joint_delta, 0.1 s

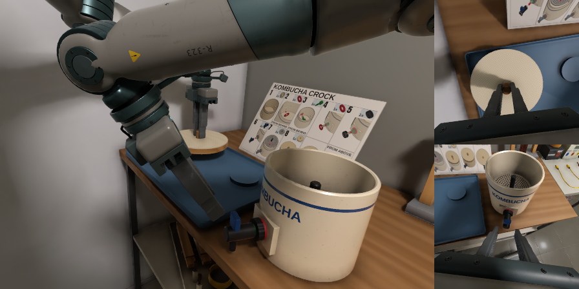R joints 70 -12 -118 108 -131 106 -26, 408 93 128, 50 -23 -83, -42 -91 0, 45. L joints 60 42 -69 51 72 -76 3, 701 494 83, 0 0 -100, -8 -100 0, 22. Torso joints 882. Base. Camera 174 -165 355, 64 68 -35, 74 -67 6

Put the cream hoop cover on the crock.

R500500499500499499500500 L525541490650505441607478 B500500500
